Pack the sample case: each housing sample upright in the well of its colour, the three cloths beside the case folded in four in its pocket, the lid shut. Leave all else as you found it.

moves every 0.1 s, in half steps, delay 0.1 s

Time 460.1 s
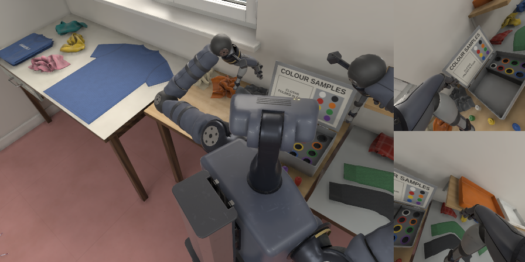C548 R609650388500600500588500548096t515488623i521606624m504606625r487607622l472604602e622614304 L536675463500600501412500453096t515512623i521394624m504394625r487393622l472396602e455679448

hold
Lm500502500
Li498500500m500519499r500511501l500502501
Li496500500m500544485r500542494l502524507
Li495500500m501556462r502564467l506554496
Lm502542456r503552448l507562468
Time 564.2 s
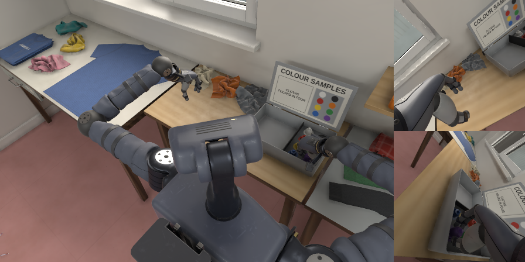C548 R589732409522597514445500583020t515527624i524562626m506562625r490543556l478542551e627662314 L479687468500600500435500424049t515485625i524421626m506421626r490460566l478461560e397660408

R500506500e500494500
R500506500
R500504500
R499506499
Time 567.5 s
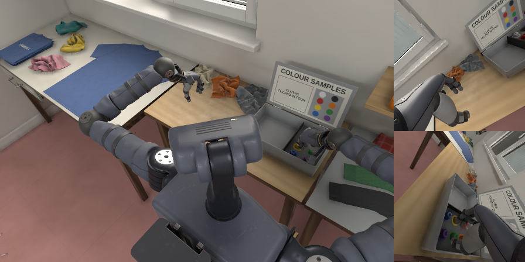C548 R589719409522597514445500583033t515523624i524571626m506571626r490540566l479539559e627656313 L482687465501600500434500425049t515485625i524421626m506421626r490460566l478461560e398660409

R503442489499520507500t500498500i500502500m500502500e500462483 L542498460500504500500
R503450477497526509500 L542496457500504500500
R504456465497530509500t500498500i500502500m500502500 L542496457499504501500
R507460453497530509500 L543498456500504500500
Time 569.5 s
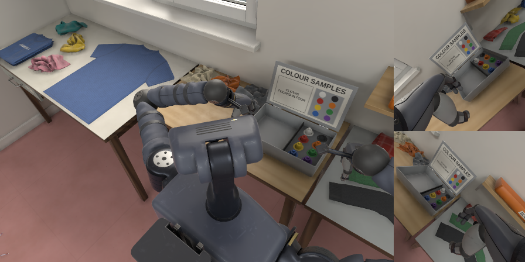C548 R597686362501600500547499588049t515515624i524579625m506579625r490540566l479539559e627641270 L527685420500600500423500436049t515485625i524421626m506421626r490460566l478461560e441667439

R503494486500510503500 L514500486
R501498493499504501500
L501500499
hold
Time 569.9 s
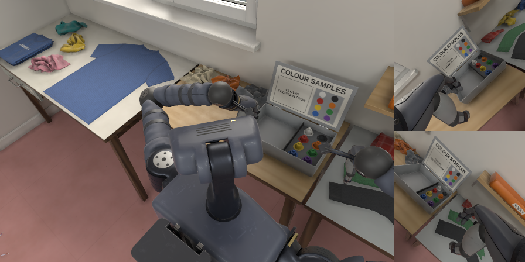C548 R598685360500600500551500586049t515515624i524579625m506579625r490540566l479539559e626641268 L529685418500600500423500436049t515485625i524421626m506421626r490460566l478461560e445667439

hold
B500500502
B500500506
B500500514
B500500522
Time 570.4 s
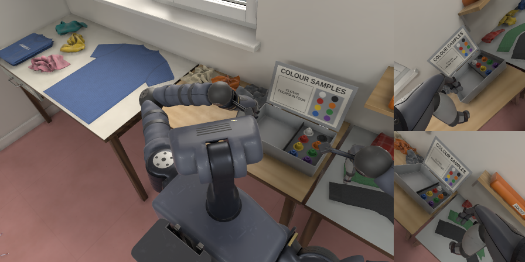C548 R598685361500600500550500587049t515515624i524579625m506579625r490540566l479539559e626641269 L529685418500600500423500436049t515485625i524421626m506421626r490460566l478461560e444667439

R497500503 B500500530
B500500537
L499500501 B500500544
B500500550
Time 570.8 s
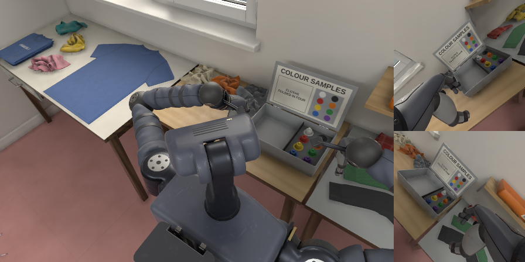C548 R593685369500600500543500590049t515515624i524579625m506579625r490540566l479539559e629641280 L520685421500600500429500430049t515485625i524421626m506421626r490460566l478461560e433667434

L497500500 B500500555
B500500561
B500500566
B500500571
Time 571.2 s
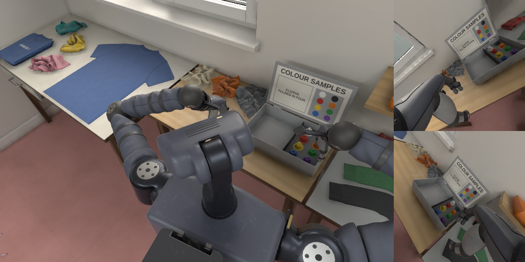C548 R582685384500600500528500596049t515515624i524579625m506579625r490540566l479539559e632641302 L501685424500600500441500419049t515485625i524421626m506421626r490460566l478461560e414667423

B500500575
B500500578
R497500500 B500500581
B500500583
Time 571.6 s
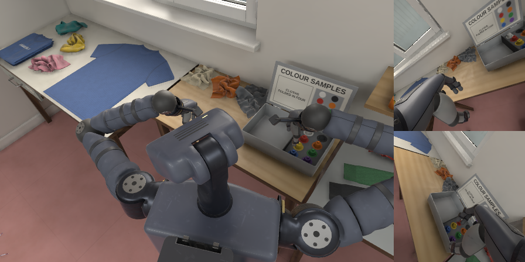C548 R563685401500600500506500600049t515515624i524579625m506579625r490540566l479539559e630641332 L476685422500600500460500408049t515485625i524421626m506421626r490460566l478461560e391667402

B500500585
R500498500 L499498499 B500500586
B500500587
B500500586
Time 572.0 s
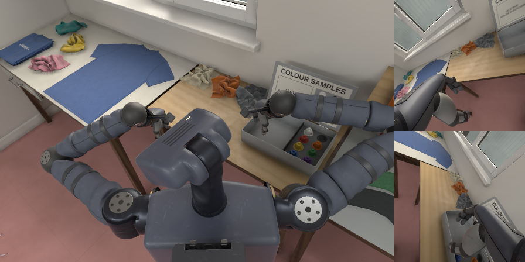C548 R538685415500600500481500598049t515515624i524579625m506579625r490540566l479539559e620641365 L448685414500600500484500401049t515485625i524421626m506421626r490460566l478461560e371667373

B500500584
L500500500 B500500582
B500500580
B500500577
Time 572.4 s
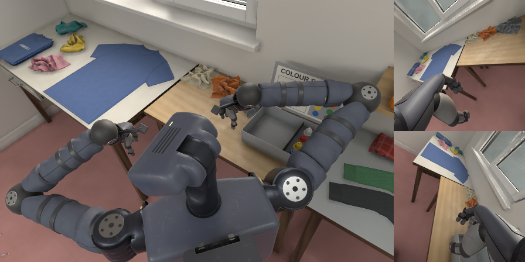C548 R510685423500600500457500590049t515515624i524579625m506579625r490540566l479539559e602641395 L424685399500600500509500400049t515485625i524421626m506421626r490460566l478461560e359667340

B500500573
B500500568
B500500563
B500500558
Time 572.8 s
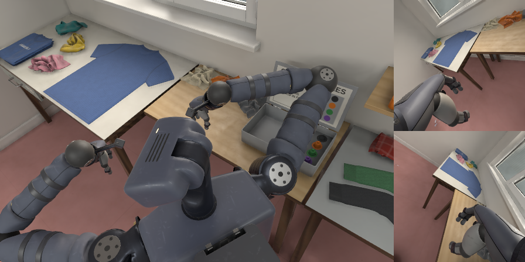C548 R483685423500600500437500577049t515515624i524579625m506579625r490540566l479539559e576641420 L404685379500600500533500406049t515485625i524421626m506421626r490460566l478461560e355667304

R503500500 L501500501 B500500552
B500500546
B500500539
B500500532
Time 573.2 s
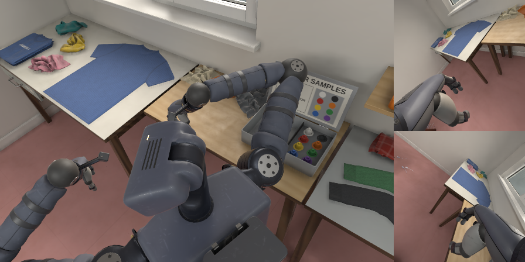C548 R468685421500600500427500568049t515515624i524579625m506579625r490540566l479539559e563641428 L396685366500600500545500411049t515485625i524421626m506421626r490460566l478461560e357667288

B500500525
L501500501 B500500518
R503500500 L503500503 B500500510
hold
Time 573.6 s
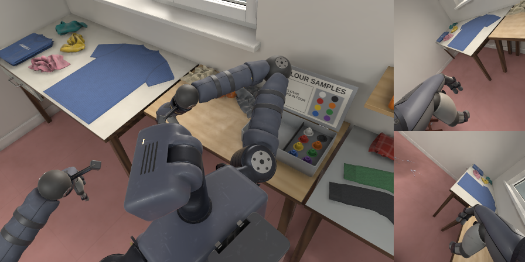C548 R459685418500600500422500562049t515515624i524579625m506579625r490540566l479539559e554641433 L391685358500600500552500415049t515485625i524421626m506421626r490460566l478461560e359667277

hold
hold
hold
hold
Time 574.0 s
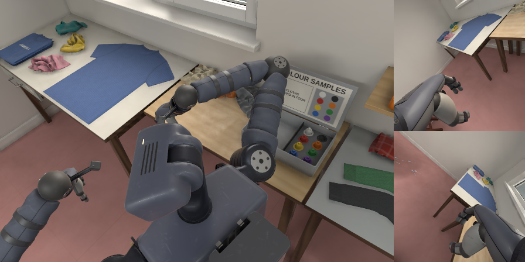C548 R459685418500600500421500562049t515515624i524579625m506579625r490540566l479539559e553641434 L391685358500600500553500415049t515485625i524421626m506421626r490460566l478461560e359667277

B503500500
B510500500
B520500500
B529500500
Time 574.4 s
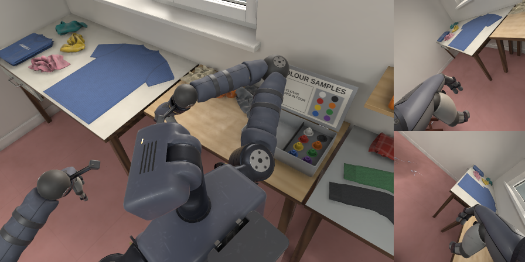C548 R457684419500600500421500562049t515515624i524579625m506579625r490540566l479539559e552641435 L390685360499600500553500415049t515485625i524421626m506421626r490460566l478461560e358667278

B537500500
B544500500
B551500500
B557500500
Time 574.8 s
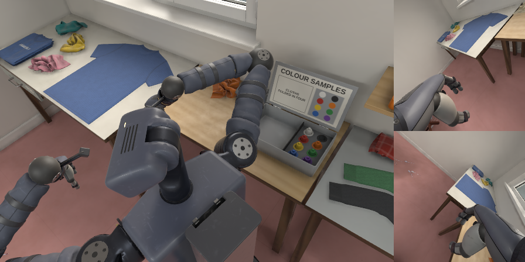C548 R446685432500600500421500562049t515515624i524579625m506579625r490540566l479539559e542641446 L379685372500600500553500415049t515485625i524421626m506421626r490460566l478461560e348667289

B563500500
B567500500
B569500500
B571500500
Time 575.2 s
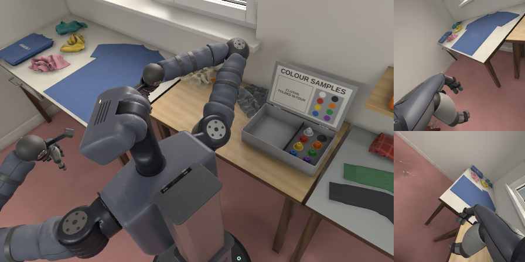C548 R428685452500600500421500562049t515515624i524579625m506579625r490540566l479539559e525641465 L361685393500600500553500415049t515485625i524421626m506421626r490460566l478461560e331667309

B572500500
B571500500
B569500500
B567500500
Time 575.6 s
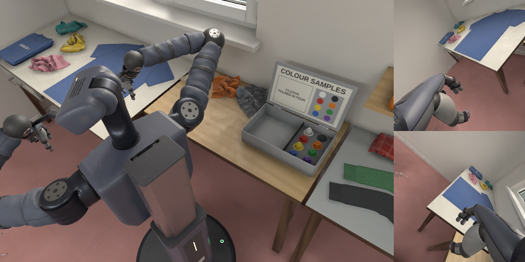C548 R405685478500600500421500562049t515515624i524579625m506579625r490540566l479539559e500641493 L338685418500600500553500415049t515485625i524421626m506421626r490460566l478461560e306667337

B563500500
B557500500
B551500500
B545500500
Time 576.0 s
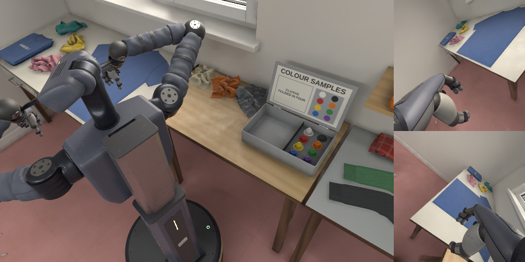C548 R390685495500600500421500562049t515515624i524579625m506579625r490540566l479539559e487641508 L323685435500600500553500415049t515485625i524421626m506421626r490460566l478461560e293667352

B537500500
B529500500
B520500500
B511500500
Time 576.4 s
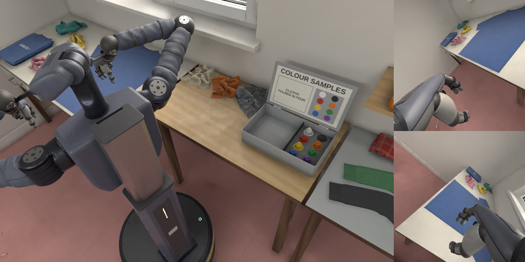C548 R380685506500600500421500562049t515515624i524579625m506579625r490540566l479539559e476641520 L313685446500600500553500415049t515485625i524421626m506421626r490460566l478461560e282667364

B503500499
B500500494
B500500486
B500500477
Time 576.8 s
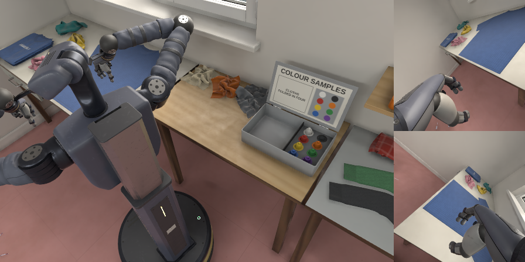C548 R380685507500600500422500563049t515515624i524579625m506579625r490540566l479539559e475641522 L313685448500600500552500414049t515485625i524421626m506421626r490460566l478461560e280667367

B500500470
R501500501 L501500501 B500500463
B500500457
R503500500 L501500501 B500500450
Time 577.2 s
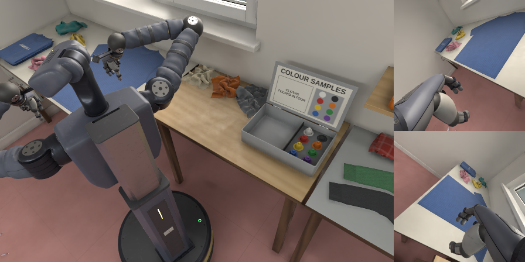C548 R391685510500600500428500570049t515515624i524579625m506579625r490540566l479539559e485641517 L318685458500600500544500410049t515485625i524421626m506421626r490460566l478461560e278667378

B500500444
L501500501 B500500438
B500500433
B500500428
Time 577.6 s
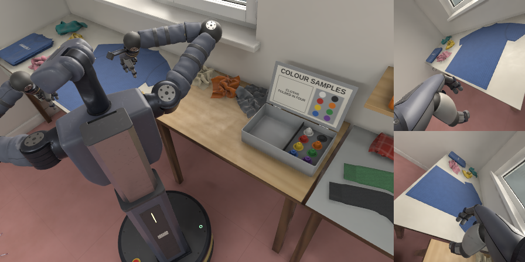C548 R410685513500600500441500581049t515515624i524579625m506579625r490540566l479539559e503641504 L330685474500600500528500404049t515485625i524421626m506421626r490460566l478461560e276667401

R501498499 B500500424
B500500421
L501500501 B500500419
R501500499 B500500417
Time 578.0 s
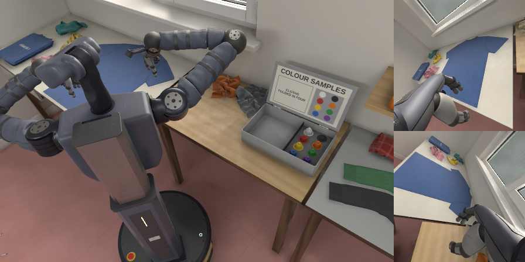C548 R440685510500600500464500593049t515515624i524579625m506579625r490540566l479539559e530641475 L352685493500600500502500400049t515485625i524421626m506421626r490460566l478461560e283667440

B500500415
B500500414
B500500414
B500500415
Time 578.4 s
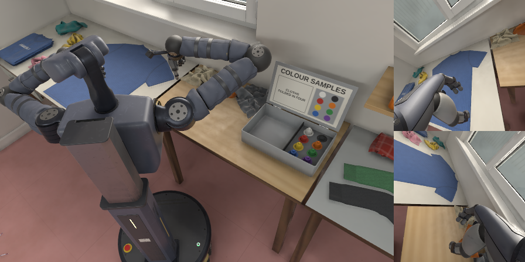C548 R464685502500600500485500599049t515515624i524579625m506579625r490540566l479539559e542642452 L374685505500600500480500402049t515485625i524421626m506421626r490460566l478461560e293667465

R500500500 B500500417
B500500419
B500500422
B500500425
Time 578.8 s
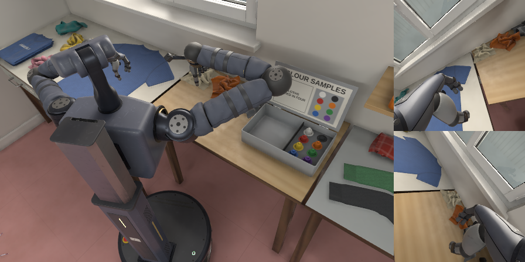C548 R490685485500600500512500599049t515515624i524579625m506579625r490540566l479539559e553642412 L405685512500600500454500411049t515485625i524421626m506421626r490460566l478461560e319667498

B500500430
L499498499 B500500435
B500500440
B500500446
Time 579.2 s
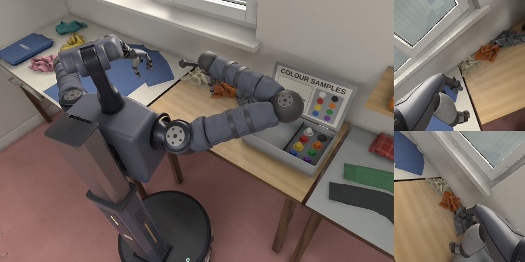C548 R505685471500600500530500596049t515515624i524579625m506579625r490540566l479539559e553642391 L425685512500600500440500420049t515485625i524421626m506421626r490460566l478461560e335667512

R499500501 B500500453
B500500460
B500500466
L497500500 B500500473
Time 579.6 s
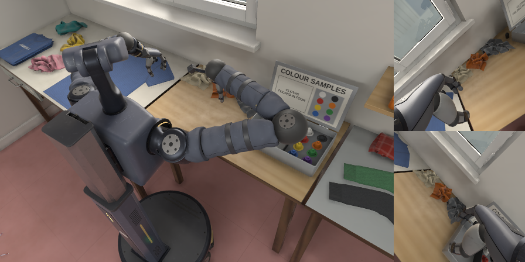C548 R513685458500600500542500591049t515515624i524579625m506579625r490540566l479539559e551642371 L440685510500600500429500429049t515485625i524421626m506421626r490460566l478461560e352667522

B500500481
R499498501 B500500489
L497500503
hold
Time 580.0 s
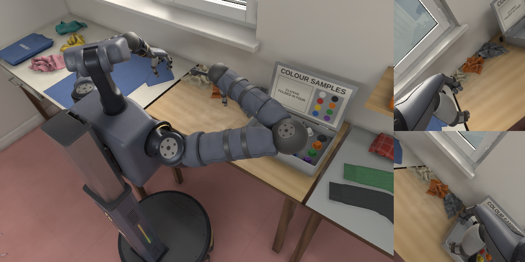C548 R516685453500600500547500588049t515515624i524579625m506579625r490540566l479539559e549642363 L446685509500600500426500433049t515485625i524421626m506421626r490460566l478461560e360667526

R499500501
hold
L501500499
hold
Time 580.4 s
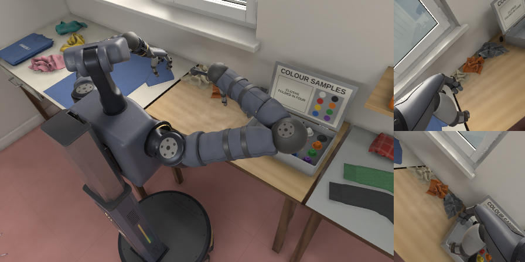C548 R516685454500600500547500588049t515515624i524579625m506579625r490540566l479539559e549641363 L445685509500600500426500433049t515485625i524421626m506421626r490460566l478461560e360667526

hold
R501504504499502499500
R504510510496506496500
R507522521493510493500
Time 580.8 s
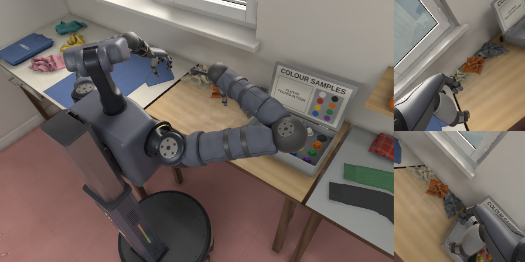C548 R516685454501600499547500588049t515515624i524579625m506579625r490540566l479539559e549641364 L445685509500600500426500433049t515485625i524421626m506421626r490460566l478461560e360667526

R512530531491516489500t500502500i500499500m500499500
R519536541489520486500t500501500
R522540546487522485500t500501500
R524542549486522483500t500505500i500497500m500497500r500500499
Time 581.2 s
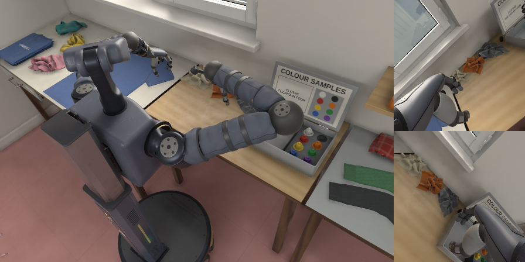C548 R521693462510599490560502580047t515516624i524578625m506578625r490540566l479539559e548637381 L445685509500600500426500433049t515485625i524421626m506421626r490460566l478461560e360667526

R527542549486522483500t500501500i500499500m500499500r500500499e482486595
R529540551486524483500t500505500i500497500m500497500
R529538551486524483500t500501500i500499500m500499500
R530538552486522483500t499500500r500500501
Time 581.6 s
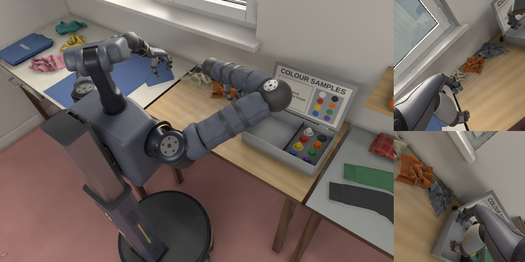C548 R526701471517596478571503570042t515519624i524576625m506576625r490540566l479539559e546636396 L445685509500600500426500433049t515485625i524421626m506421626r490460566l478461560e360667526

R533536555487522485500t500499500
R534534556487522485500
R534534559487520485500m500499500e463520581
R537532562487518487500e458524580
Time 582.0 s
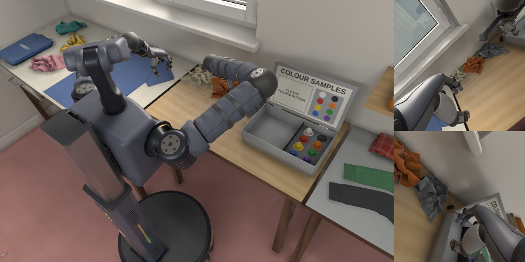C548 R533708483523591465582501557042t515519624i524575625m506575625r490540566l479539559e540639415 L445685509500600500426500433049t515485625i524421626m506421626r490460566l478461560e360667526

R539530566487518490500t500501500i500499500e455532577
R544530566486518492500e453542574
R547530563486516492500e448548573
R551532556490514493500e451550561
